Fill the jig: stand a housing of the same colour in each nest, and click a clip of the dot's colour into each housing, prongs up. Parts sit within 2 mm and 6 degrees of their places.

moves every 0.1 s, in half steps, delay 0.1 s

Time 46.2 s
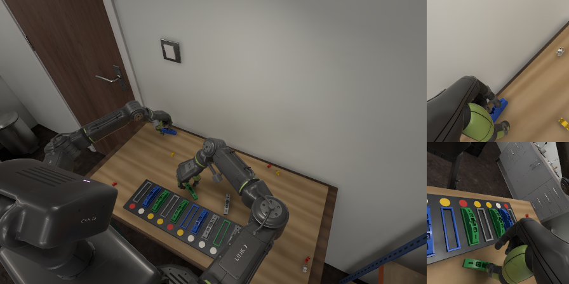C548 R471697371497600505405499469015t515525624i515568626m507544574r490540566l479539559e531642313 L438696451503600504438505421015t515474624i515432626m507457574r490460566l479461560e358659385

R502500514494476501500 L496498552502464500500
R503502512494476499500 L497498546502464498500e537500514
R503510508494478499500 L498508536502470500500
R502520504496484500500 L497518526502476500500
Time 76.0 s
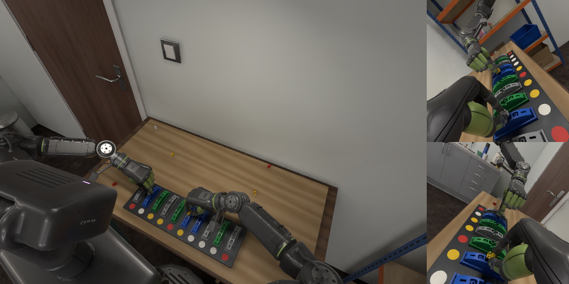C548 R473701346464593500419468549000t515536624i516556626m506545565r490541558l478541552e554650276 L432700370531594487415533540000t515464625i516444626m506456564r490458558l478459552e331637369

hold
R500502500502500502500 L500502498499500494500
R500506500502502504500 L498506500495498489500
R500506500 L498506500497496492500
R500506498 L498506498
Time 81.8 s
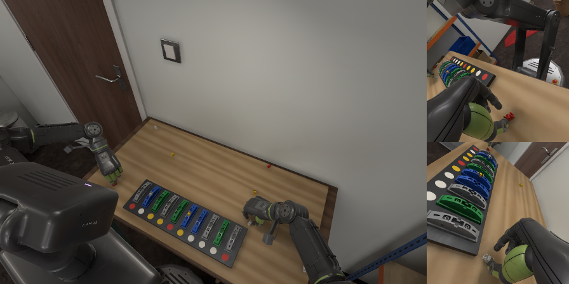C548 R529707341496600503423495564009t515530624i515564626m507544574r490540566l479539560e559641254 L388707387503600496445505584009t515470625i515436626m506457574r490460566l479461559e328628365

R500520500 L500520496
R500518500t500504500i501494500 L498518496t500494500i501507500
R500514498 L500514496
R500508498t500504500i501493500 L500508498t500494500i501507500
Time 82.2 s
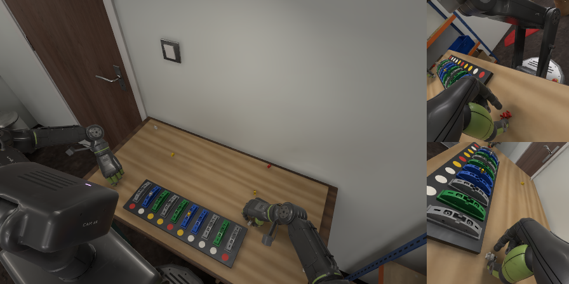C548 R529711342496600503423495564008t515530624i515563626m507544574r490540566l479539560e559643255 L388711386503600496445505583007t515469625i515438626m506457574r490460566l479461559e329630366

Rt499504500i500494500 L500502498t500494500i501507500
Rt499504500i500494500 Lt500498499
Rt500504500i501494499 Lt500495498i500506497m500500499r500500499
Rt501503499i501494498 Lt501492497i501509496m501500497r500500497l500500498
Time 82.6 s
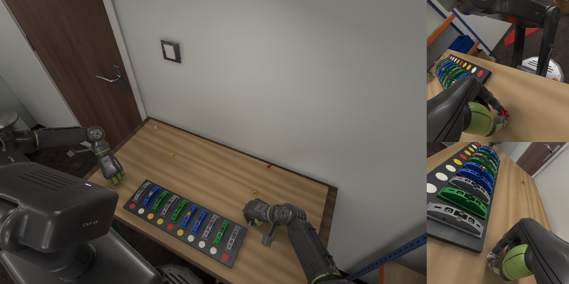C548 R529713342496600503423495564001t515535625i516556627m507544574r490540566l479539560e559644255 L388713386503600496445505583000t515464625i516444627m506457574r490460566l479461559e329631366

Rt501507497i501492496m500499497r500500497l500500497 Li501507497
R500496498i501493497m500500497 L500494498t501490498i501508498m500500497r500500497l501500497
R500476498t501510498i501492498m500500497r500500497l501500497 L500474498m500500497r500500497
R498452496t501509498m500500497r500500497l501501498 L502450496500498500500m500500497r500500497l501499498
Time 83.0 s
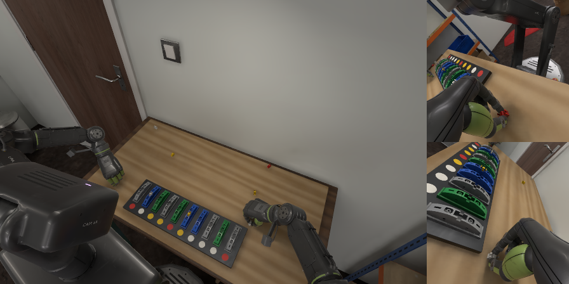C548 R529712342496600503423495564000t515535624i516554625m507544572r490540563l479539557e559644255 L388712386503600496445505583000t515464625i516444626m507457571r490460563l479461557e329631366

R487436490504496502500 L515436492496492498500m500500497r500500497l500500498
R475434487507494507500i502490497m500500497r500500497l500500498 L532432488493482493500
R462450480507492511500e501486476 L550448482491474491500i502510497m500500497r500499498l500499498
R451470474509490513500m500500497r500501498l500500498e499496474 L565470477489470491500
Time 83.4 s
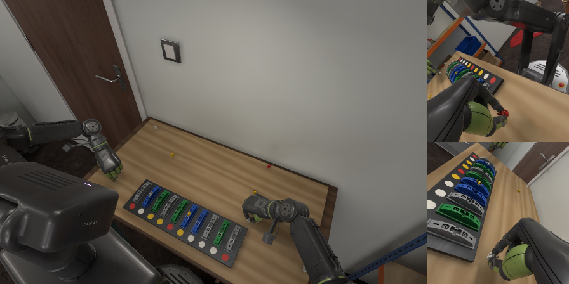C548 R526700340494600506422491562000t515536624i516555626m507544568r490540560l479540555e559640252 L392700385506600493440509579000t515464625i516444626m506457567r490460560l479461554e327625364

R443486471510490515500e499504476 L575488476487470488500
R441496471510490515500e497512477 L577496475489470487500m500499499r499499499l500499499
R443500473509490513500t501508498m500501499r500501499l500501499e498514480 L574498472489468487500
R448500476509492513500 L567498476489468489500
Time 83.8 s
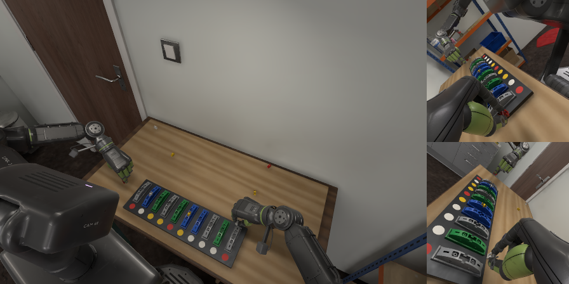C548 R514697335482598511419479555000t515535624i517555626m507544566r490541559l479540553e559641246 L408696380516598487425521563000t515464625i517445626m506456565r490459558l479459553e328627364

R458508477507492511500 L553508480489474491500
R470506484507492509500 L538508486493478491500
R481516490505496507500 L523516491495484493500
R491520495504498504500 L513518493498492496500
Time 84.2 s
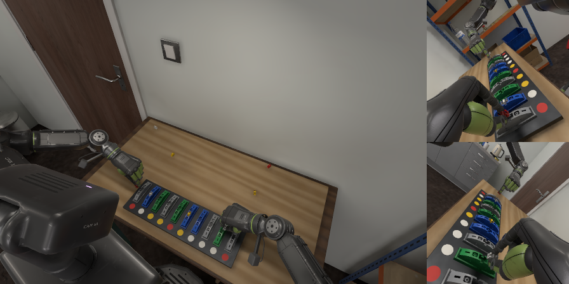C548 R504698331474595516418469548000t515535625i517554626m507545565r490542558l478541553e558644243 L420697376526595484416531544000t515464625i517445626m506456565r490458558l478459552e328630365

R496512496 L504512496
hold
L500498498500500500500
L500498498
